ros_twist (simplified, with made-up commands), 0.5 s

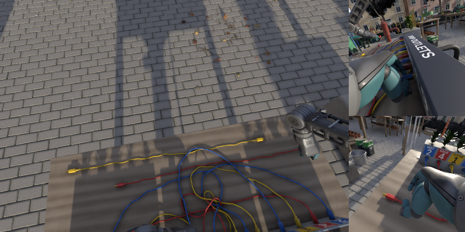R 274 -613 48, 3 -39 -92, -100 -6 -1, 14, tips 17 26 106, 17 68 107, 6 43 75, -10 40 66. L 21 -52 27, -36 -26 -90, -12 96 -23, 1, tips 16 -36 105, 18 -59 107, 7 -45 63, -10 -43 56. Base. Camera 219 -12 793, 39 -8 -92, -19 -98 0

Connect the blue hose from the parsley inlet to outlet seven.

right_twist: {linear: {x: 0.010, y: -0.003, z: 0.003}, angular: {x: 0.00, y: -0.01, z: 0.00}}
right_gripper: {position: 0.014}
right_thumb: {thumb_x: 0.000, thumb_y: 0.000, thumb_z: 0.000}
right_index: {index_x: 0.000, index_y: 0.000, index_z: 0.000}
right_middle: {middle_x: 0.000, middle_y: 0.000, middle_z: 0.000}
right_ring: {ring_x: 0.000, ring_y: 0.000, ring_z: 0.000}
left_twist: {linear: {x: -0.019, y: 0.005, z: -0.002}, angular: {x: 0.01, y: 0.04, z: 0.08}}
left_gripper: {position: 0.000}
left_thumb: {thumb_x: 0.000, thumb_y: 0.000, thumb_z: 0.000}
left_index: {index_x: 0.001, index_y: 0.000, index_z: -0.004}
left_middle: {middle_x: 0.000, middle_y: 0.000, middle_z: 0.000}
left_ring: {ring_x: 0.000, ring_y: 0.000, ring_z: 0.000}
cmd_vel: {linear: {x: 0.001, y: 0.000}, angular: {z: 0.001}}
